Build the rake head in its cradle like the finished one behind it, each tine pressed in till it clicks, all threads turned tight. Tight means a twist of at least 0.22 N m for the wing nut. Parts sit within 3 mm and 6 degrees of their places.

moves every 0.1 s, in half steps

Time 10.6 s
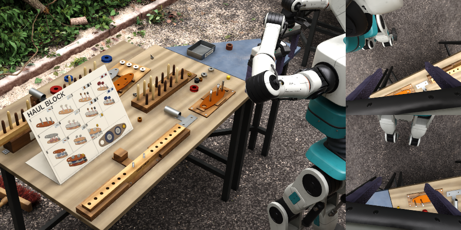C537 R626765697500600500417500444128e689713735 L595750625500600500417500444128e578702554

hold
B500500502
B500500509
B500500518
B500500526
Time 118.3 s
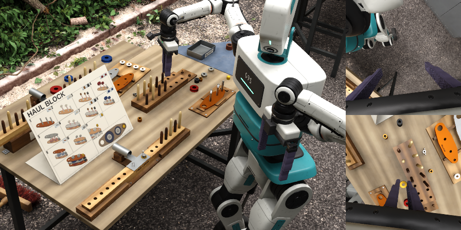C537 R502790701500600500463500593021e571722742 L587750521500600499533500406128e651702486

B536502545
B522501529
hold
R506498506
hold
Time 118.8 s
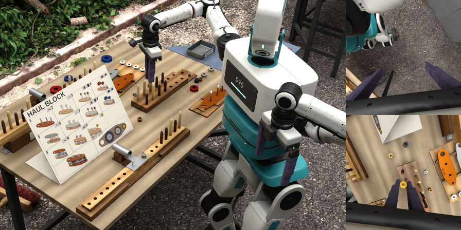C537 R489790690500600500457500590021e549722734 L586750517500600500540500408128e652702486

L498500499
hold
hold
R500500500
hold
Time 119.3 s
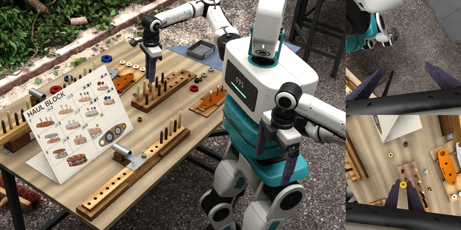C537 R489790690500600500457500590021e550722734 L586750516500600500540500408128e652702486

hold
hold
R498504467
R493508430
R490512403
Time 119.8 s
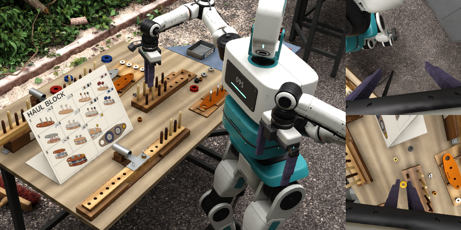C537 R488791680500600500457500590021e544724733 L586750516500600500540500408128e652702486

R489514387
R489514380
R487516379
R487516379
R488516377e408530418
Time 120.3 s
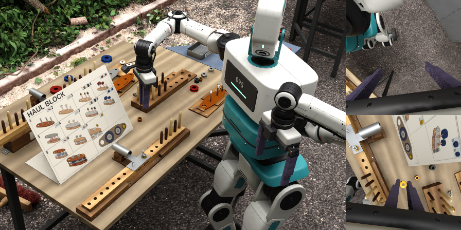C537 R484796647500600500457500590021e516734718 L586750516500600499540499408128e652701486

R487514379
R487514379
R490516378
R487514379
R487514379
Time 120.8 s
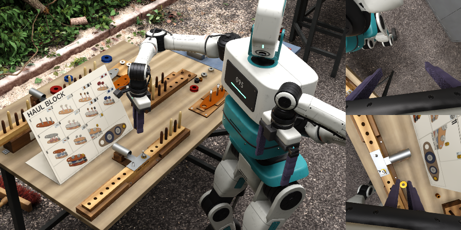C537 R480800613500600501457499590021e495741689 L586750516500600499540499408128e652701486

R489514380
R488514389
R491512401
R492510423
R493506446
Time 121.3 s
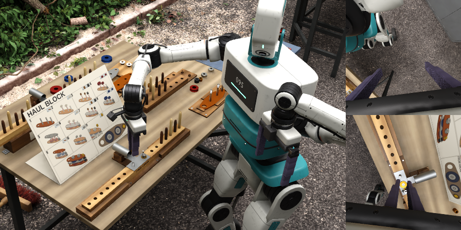C537 R478803586500600501457500590021e490743661 L586751516500600499540499408128e652701486

R497504473
hold
hold
hold
R500532500
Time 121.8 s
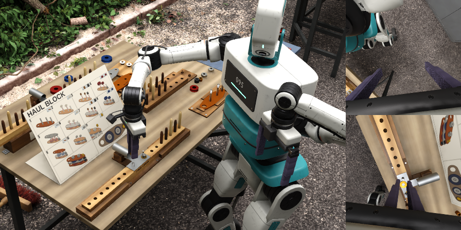C537 R477804584500600500457500590021e490743658 L586750516500600500540500408128e652702486

R500560500
R500550500
R498524499
R500512500
R500510500
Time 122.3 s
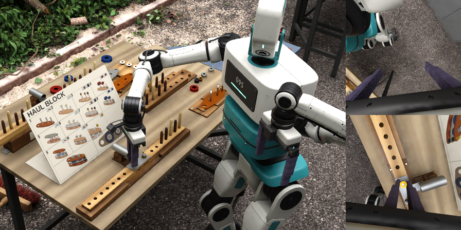C537 R477814584500600500457500590021e491748658 L586750516500600500540500408128e652702486

R500510500
R500510500
R500510500
R500510500
R500508500
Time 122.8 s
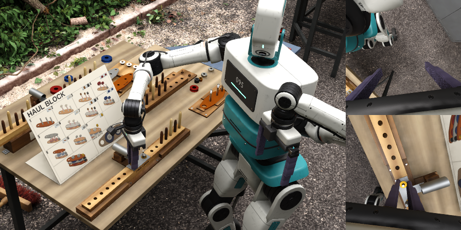C537 R477817584500600500457500590021e491749658 L586750516500600500540500408128e652702486

R500506500
hold
hold
R500502500500500500510
R500502500500500500509
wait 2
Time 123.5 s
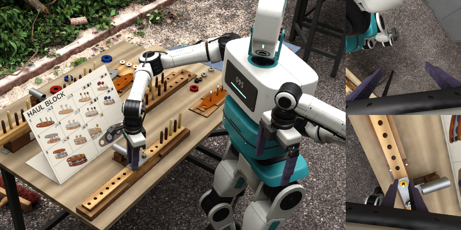C537 R477817584500600500457500590031e491749658 L586751516500600500540500408128e652702486

R499490502
R499466502
R501452514
R502460538
R504466566
